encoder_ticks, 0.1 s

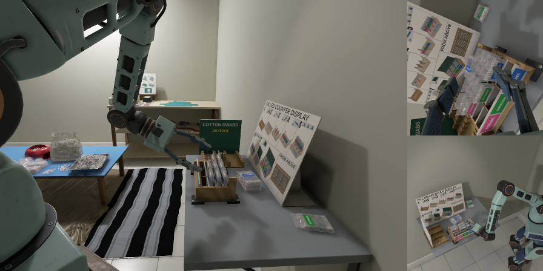R joints -15 54 31 109 -95 82 29, 545 112 139, 59 -64 -50, -71 -10 -70, 73. Torso joints 405. Base. Camera 43 -283 400, 76 58 -28, 61 -79 3
1882,2665,2399,3291,966,2981,2382,73,405,0,0,2048

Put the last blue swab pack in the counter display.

1935,2623,2429,3290,989,2919,2521,72,405,0,0,2048
